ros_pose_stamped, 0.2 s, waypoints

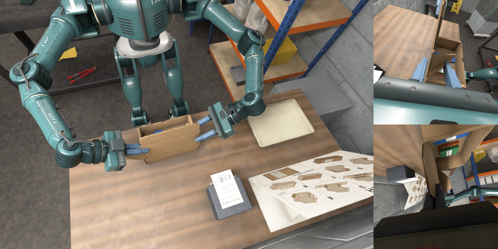R 601 -98 1018, -1 85 -52, -100 -1 0, 2. L 584 87 1003, 1 -85 -53, -100 -2 0, 38. Base. Camera 841 -37 1623, -43 14 -89, 27 96 2
right_pose: {position: {x: 0.6006, y: -0.0984, z: 1.0181}, orientation: {x: -0.619, y: 0.614, z: 0.348, w: 0.345}}
right_gripper: {position: 0.0024}
left_pose: {position: {x: 0.5844, y: 0.0873, z: 1.0032}, orientation: {x: 0.623, y: -0.613, z: 0.346, w: 0.341}}
left_gripper: {position: 0.0383}
base: {forward: 0.0000, left: 0.0000, turn_left: 0.000}

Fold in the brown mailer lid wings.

right_pose: {position: {x: 0.5995, y: -0.0970, z: 1.0181}, orientation: {x: -0.621, y: 0.614, z: 0.343, w: 0.346}}
right_gripper: {position: 0.0000}
left_pose: {position: {x: 0.5895, y: 0.0734, z: 1.0033}, orientation: {x: 0.623, y: -0.613, z: 0.346, w: 0.341}}
left_gripper: {position: 0.0243}
base: {forward: 0.0000, left: 0.0004, turn_left: 0.000}
